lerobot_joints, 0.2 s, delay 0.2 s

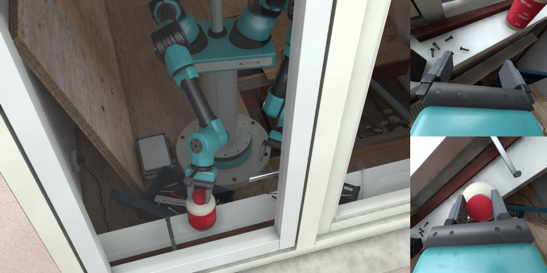R joints -10 65 64 -59 37 66, 901 -143 155, 50 -16 -85, -30 -95 0, 47. L joints -2 54 111 -21 -41 -15, 736 137 94, 79 -44 -43, -50 -87 -1, 94. Camera 1845 -116 1549, -65 1 -76, 8 100 -6
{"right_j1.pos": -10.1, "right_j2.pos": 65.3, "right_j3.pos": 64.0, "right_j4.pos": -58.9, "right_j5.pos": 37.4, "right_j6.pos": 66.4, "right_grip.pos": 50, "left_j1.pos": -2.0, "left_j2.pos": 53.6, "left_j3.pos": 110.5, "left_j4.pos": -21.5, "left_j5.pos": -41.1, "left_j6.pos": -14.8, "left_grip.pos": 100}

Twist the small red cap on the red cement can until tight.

{"right_j1.pos": -12.6, "right_j2.pos": 74.3, "right_j3.pos": 47.0, "right_j4.pos": -57.3, "right_j5.pos": 61.2, "right_j6.pos": 90.7, "right_grip.pos": 40, "left_j1.pos": -2.0, "left_j2.pos": 53.6, "left_j3.pos": 110.5, "left_j4.pos": -21.5, "left_j5.pos": -41.1, "left_j6.pos": -14.8, "left_grip.pos": 100}
